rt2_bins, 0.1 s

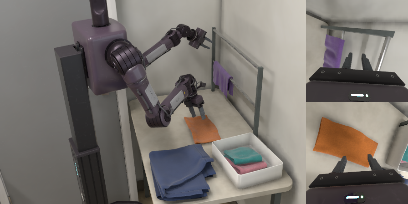R 501 -46 106, 21 -19 -96, 21 -95 23, 66. L 764 261 361, 83 0 -56, 56 0 83, 29. Base. Camera -343 -1450 1081, 34 81 -47, 91 -42 -7

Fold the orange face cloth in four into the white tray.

0 131 131 125 132 130 117 102 128 128 128 128 128 128 189 128 128 128
